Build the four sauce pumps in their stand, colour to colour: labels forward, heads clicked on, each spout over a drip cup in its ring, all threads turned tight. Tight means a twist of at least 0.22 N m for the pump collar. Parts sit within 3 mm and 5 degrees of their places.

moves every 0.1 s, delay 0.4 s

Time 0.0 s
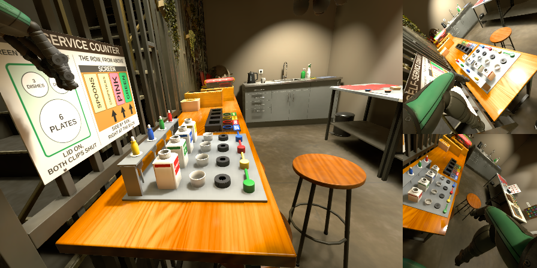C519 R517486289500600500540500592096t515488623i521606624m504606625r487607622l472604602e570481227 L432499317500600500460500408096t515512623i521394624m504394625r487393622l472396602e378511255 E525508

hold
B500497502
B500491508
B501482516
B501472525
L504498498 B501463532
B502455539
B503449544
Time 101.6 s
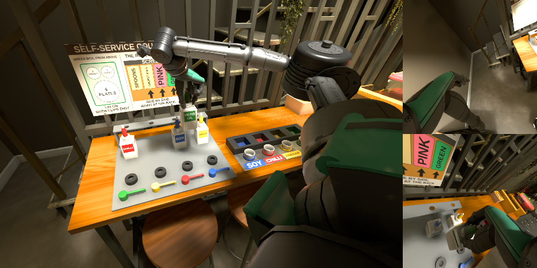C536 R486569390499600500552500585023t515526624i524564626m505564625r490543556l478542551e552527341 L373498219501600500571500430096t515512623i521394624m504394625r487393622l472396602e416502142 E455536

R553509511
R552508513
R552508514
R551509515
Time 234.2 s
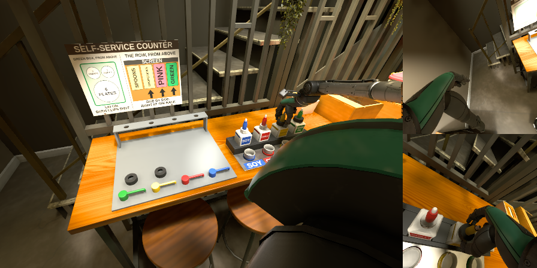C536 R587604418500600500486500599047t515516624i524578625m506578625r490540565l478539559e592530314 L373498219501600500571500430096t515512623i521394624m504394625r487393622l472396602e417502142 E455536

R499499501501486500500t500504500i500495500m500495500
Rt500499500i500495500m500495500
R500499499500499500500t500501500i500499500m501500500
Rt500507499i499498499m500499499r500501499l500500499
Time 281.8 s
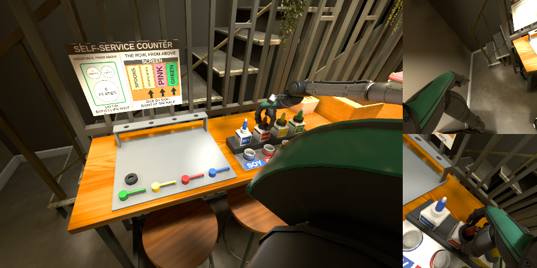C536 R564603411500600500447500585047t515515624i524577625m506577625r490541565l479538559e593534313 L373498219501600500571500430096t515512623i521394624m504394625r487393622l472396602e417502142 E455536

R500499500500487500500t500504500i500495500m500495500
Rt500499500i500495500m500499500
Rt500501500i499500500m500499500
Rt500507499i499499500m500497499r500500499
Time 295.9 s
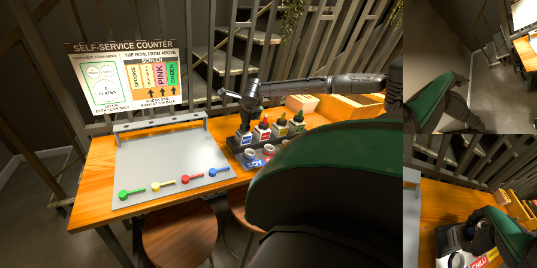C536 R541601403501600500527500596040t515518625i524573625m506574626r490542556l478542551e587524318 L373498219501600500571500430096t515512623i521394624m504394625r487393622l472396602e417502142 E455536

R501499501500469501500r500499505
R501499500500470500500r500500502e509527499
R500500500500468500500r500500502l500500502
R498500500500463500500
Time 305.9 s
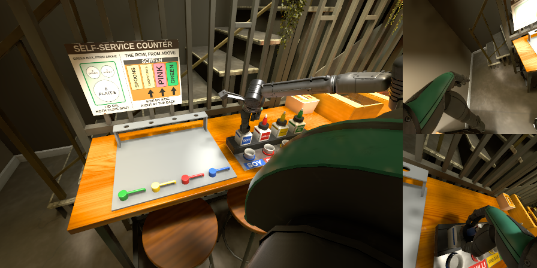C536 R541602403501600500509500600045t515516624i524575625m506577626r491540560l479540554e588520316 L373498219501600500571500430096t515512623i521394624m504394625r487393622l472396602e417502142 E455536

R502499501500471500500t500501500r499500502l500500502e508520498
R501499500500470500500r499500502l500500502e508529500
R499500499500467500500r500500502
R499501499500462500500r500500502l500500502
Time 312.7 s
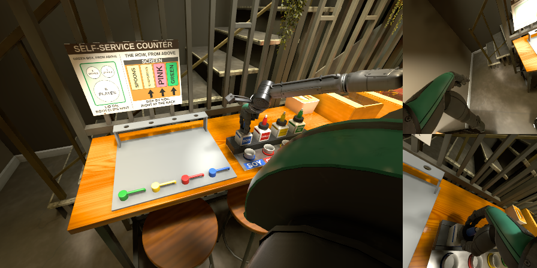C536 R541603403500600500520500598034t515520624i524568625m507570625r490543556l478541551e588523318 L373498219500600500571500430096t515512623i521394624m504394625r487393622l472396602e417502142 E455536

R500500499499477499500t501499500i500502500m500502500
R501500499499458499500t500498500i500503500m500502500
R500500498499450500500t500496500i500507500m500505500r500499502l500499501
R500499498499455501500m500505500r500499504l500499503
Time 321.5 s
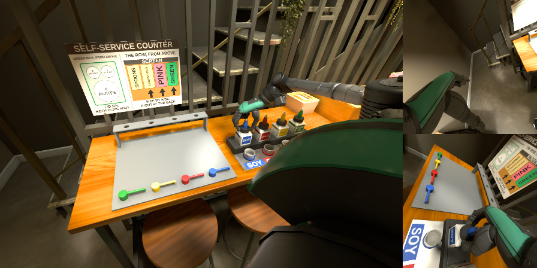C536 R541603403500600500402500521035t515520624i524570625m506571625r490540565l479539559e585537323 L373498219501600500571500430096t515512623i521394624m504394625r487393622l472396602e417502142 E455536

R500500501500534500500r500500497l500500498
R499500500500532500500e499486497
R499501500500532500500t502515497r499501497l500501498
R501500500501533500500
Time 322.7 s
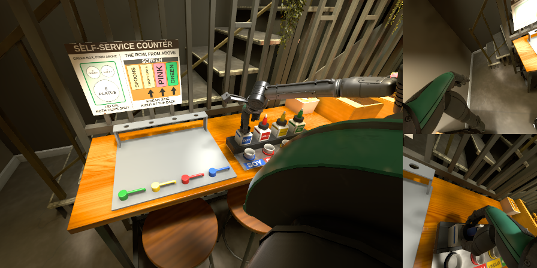C536 R542603403500600500537500593034t515521624i524569625m506571625r490542556l478541551e588529319 L373498219500600500571500430096t515512623i521394624m504394625r487393622l472396602e417502142 E455536

R501500499499458500500t500498500i500503500m500502500
R501500498499450501500t500495500i500507500m500505500r500500501l501500501
R500499498499453501500r500500503l501499504
R500499500500460501500t500499500
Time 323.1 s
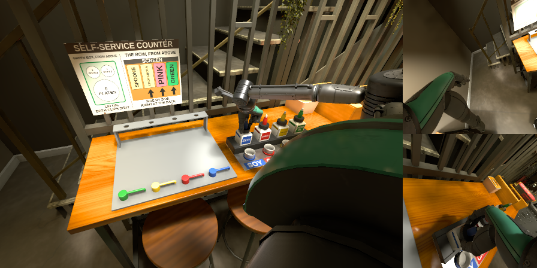C536 R542603403501600500556499583038t515519625i524571626m506572625r490541557l478540552e585534323 L373498219501600500571500430096t515512623i521394624m504394625r487393622l472396602e417502142 E455536

R499500501500465501500r500501505l500500502
R500499501500467501500l500500502
R501499501500469501500r500501503
R501499501501470501500r500500502l500500502
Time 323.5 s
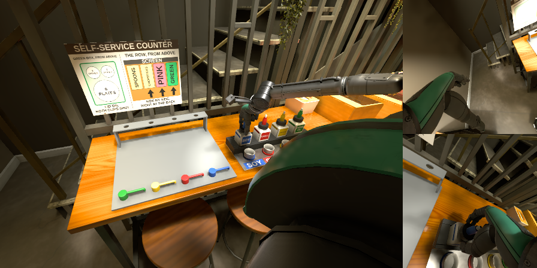C536 R541603403501600500493500600048t515514625i524577626m506577625r490541560l479540555e589523316 L373498219500600500571500430096t515512623i521394624m504394625r487393622l472396602e417502142 E455536

R500499500500469500500l500500502
R500500499500465500500r500499501e500526507
R499500500500460500500r500499501
R498499500500459501500t500505500i499495500m500495500r500499501
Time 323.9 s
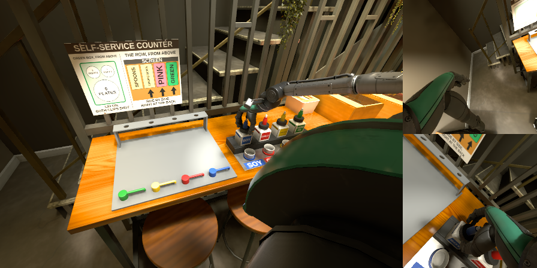C536 R542603403500600500448500586047t515516625i524578626m506577625r490542564l478540557e591523314 L373498219501600500571500430096t515512623i521394624m504394625r487393622l472396602e417502142 E455536

R499500500500461501500i499494500
R500500500500474500500t500505500i500494500m500495500
R500500500500502499500t500505500i500494500m500495500
R500500500500526499500t499500500i500494500m500499500
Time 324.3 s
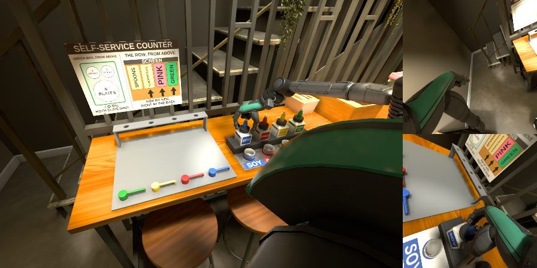C536 R541603403500600501412500547047t515516625i524578626m506577625r490540565l478540559e590532317 L373498219500600500571500430096t515512623i521394624m504394625r487393622l472396602e417502142 E455536

R501500499500538500500t500502499i500498499m500499499
R502500499501541500500t501509499i499497499m500497499r500500499
R501500500501539500500t502514497i499496498m500494498r500500497l501500497
R500500501501535500500t503516497i499493499m500493498
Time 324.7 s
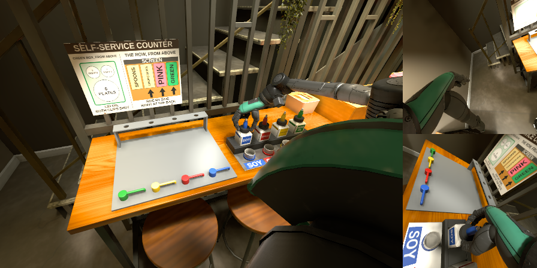C536 R541603403500600501405500531037t515520625i524571626m506572626r490540566l478540559e587536321 L373498219501600500571500430096t515512623i521394624m504394625r487393622l472396602e417502141 E455536

R499500501500532500500r500500497
R499500500500531500500m499492498r500500497l501501498
R500500500500532500500t501513497i499492498r500500497l500501498
R500500500501534500500r500500497l500500498
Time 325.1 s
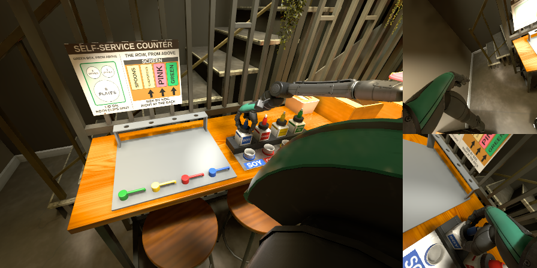C536 R542603403500600501437500577035t515521624i524571625m506572625r490540564l479540557e592528314 L373498219500600500571500430096t515512623i521394624m504394625r487393622l472396602e417502142 E455536

R500500501501535500500m500493498r500500497l500500498
R500500501501541500500
R501499501501549500500t502513498i499494499m500494498l500500498
R501499501501549500500t501506499i499497499m500497499l500500499
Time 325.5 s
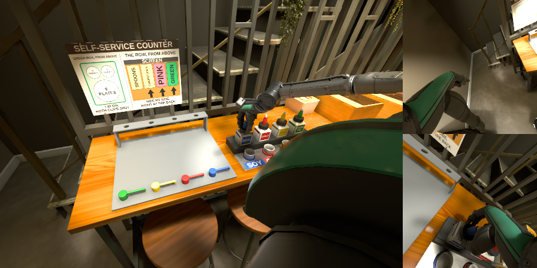C536 R541604403501600500484500599034t515521624i524570625m506571625r491540560l479540554e590522314 L373498219500600500571500430096t515512623i521394624m504394625r487393622l472396602e417502142 E455536

R500499501500541500500t500499500i500501500m499500500r500500501l500500501
R500500500500516499500i500501500m500501500
R500500500500487499500t500499500i500502500m500502500
R501500499499464500500t500498500i500502500m500503500
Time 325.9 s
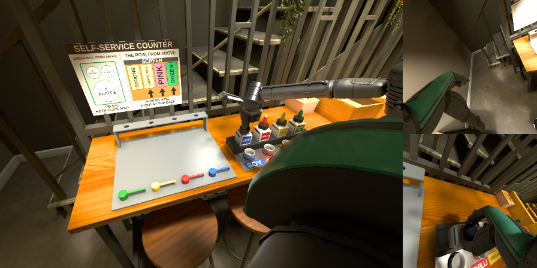C536 R541604403500600501540499592035t515521624i524570625m506571625r491540558l479540552e588527319 L373498219500600500571500430096t515512623i521394624m504394625r487393622l472396602e417502142 E455536

R501500498499451501500t500496500i500504500m500504500
R500499498499452501500i500505500m500504500r500500502l500500502
R500499499500460500500t500499500l500500503e504481489
R500500501500465500500m501502500r499501504l500500503
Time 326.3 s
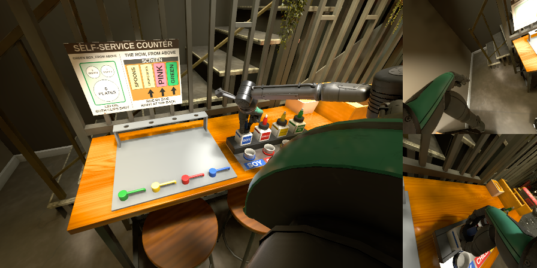C536 R541604403501600500540499592039t515518624i524572625m506574625r491540559l479540553e587529320 L373498219501600500571500430096t515512623i521394624m504394625r487393622l472396602e417502142 E455536

R500499501500467501500r499500504
R500499501500469501500r500501503l500500502
R501499501500470501500r500500502e506516498
R501500500500470500500r500500502
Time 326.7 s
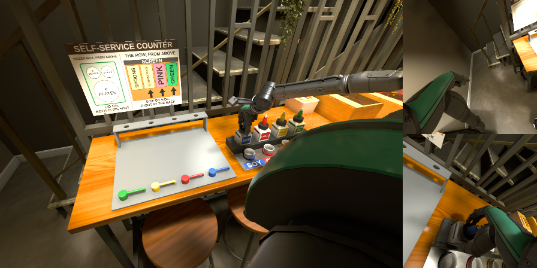C536 R541604403502600500485500599046t515516624i524577625m506577625r491540561l478540556e589522315 L373498219500600500571500430096t515512623i521394624m504394625r487393622l472396602e417502142 E455536

R500500500500467500500l500499501e503528504
R500500500499461500500
R498499500499457501500t500503500i499497500m500497500l501499501
R498499500500459501500t500505500i499495500m500495500
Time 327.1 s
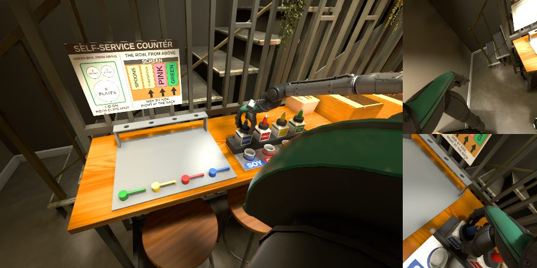C536 R542604403500600501443500582046t515516624i524577625m506578625r490540565l478540558e591523314 L373498219501600500571500430096t515512623i521394624m504394625r487393622l472396602e417502142 E455536

R498499500500464501500i500495500m500495500
R500500499500478500500t500504500i500495500m500495500
R500500499t500499500i500495500m500495500
Rt500500499i500499500m500499500
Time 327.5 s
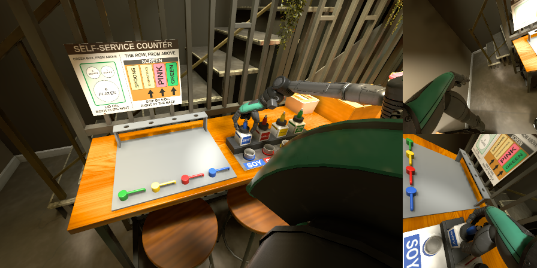C536 R541604403500600500408500539044t515517624i524576625m506577625r490540566l478539559e589534318 L373498219500600500571500430096t515512623i521394624m504394625r487393622l472396602e417502142 E455536

Rt500507499i500499499m500498499r500500499
R501500500500501500500t501515498i500497499m500497498r500500497l500500498
R500500501500510500500t501523495i499490498m499491497
R500500501500522500500t502532490i498484496m499484494r500500497l501500497
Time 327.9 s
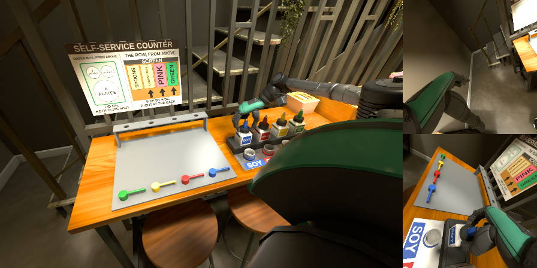C536 R541604403499600501401499513038t515518625i524570626m506571626r490540566l479539559e584538324 L373498219501600500571500430096t515512623i521394624m504394625r487393622l472396602e417502142 E455536

R500500500500533499500t503532489i498483495r500500497
R501500499501540499500t504532489i498482495m500482494r500500497l501501498
R501500500501538500500r500500497l500500498
R500500500501531501500r500500497l500500498
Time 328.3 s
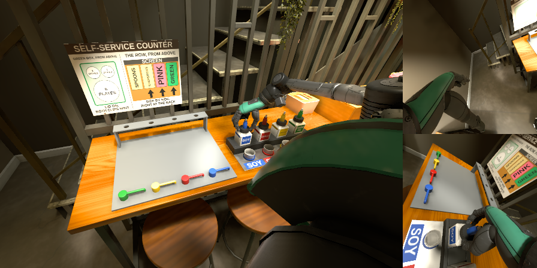C536 R541604403499600500403499523034t515522624i524571625m506572625r490540564l479539557e585537323 L373498219501600500571500430096t515512623i521394624m504394625r487393622l472396602e417502142 E455536

R500500501500526500500t503533489l500500498e503488493
R500500501500524500500m499483494r500501497l500501498
R500500501500524500500
R500500500500524500500
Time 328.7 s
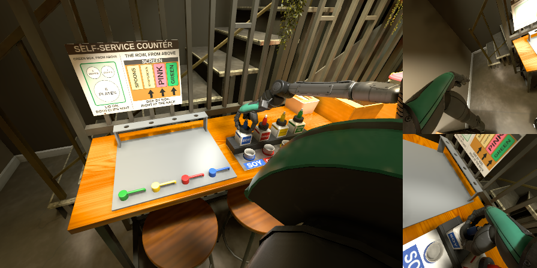C536 R541604403500600501428500569033t515522624i525570625m506571625r490540560l479540555e591530315 L373498219501600500571500430096t515512623i521394624m504394625r487393622l472396602e417502142 E455536

R500500500500524500500t504533489r500501499l500501499
R500500500500524500500
R501500501500524500500
R501499501501524500500t508533488r499501499l500501499
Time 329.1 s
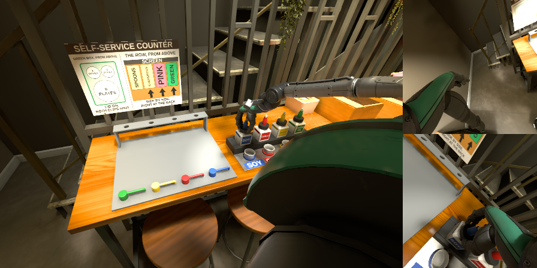C536 R541604403500600501457500590033t514522624i525569625m506571625r490541557l479540552e592525313 L373498219501600500571500430096t515512623i521394624m504394625r487393622l472396602e417502142 E455536

R502499501501521500500
R502499501501515500500t512533488r500502499
R502499501500511500500
R501500500500496500500
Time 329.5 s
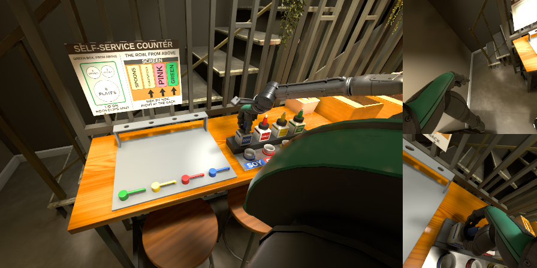C536 R541604403500600500489500599032t510522624i525569625m506571625r490541557l478541551e591523314 L373498219501600500571500430096t515512623i521394624m504394625r487393622l472396602e417502142 E455536

Rt513533489i496486496m499481493
hold
hold
hold
